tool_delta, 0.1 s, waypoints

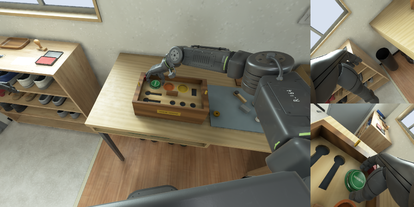R 4 513 500, 0 100 0, -94 0 33, 60, tips 13 4 104, 20 75 105, 6 78 106, -8 34 56, -18 33 49. L -539 404 296, 0 100 0, -11 0 -99, 81, tips 13 10 103, 18 -89 104, 3 -90 105, -11 -90 102, -24 -88 86. Base. Head -9 54. Camera 1494, 0 81 58, 100 0 0

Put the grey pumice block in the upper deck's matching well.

R496427460500500510492t500504500i500498500m499497500r500500500l501500500 L500500500500500499500 B500500500 E501500
